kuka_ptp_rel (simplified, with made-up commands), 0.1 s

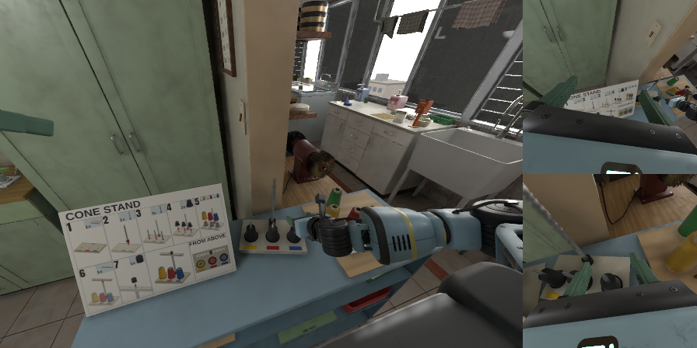R joints 81 63 -99 126 6 -64 -87, 494 -282 119, 83 -3 -56, -4 -100 0, 68. L joints 15 130 28 124 -70 35 31, 437 234 531, 78 -34 -53, -43 -90 -5, 110. Torso joints 499. Base. Head -17 34. Camera 122 -26 602, 79 -24 -56, -29 -96 0

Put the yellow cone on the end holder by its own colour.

R: PTP_REL {A1 0.54, A2 1.59, A3 0.84, A4 -0.53, A5 1.55, A6 -0.24, A7 -0.12}
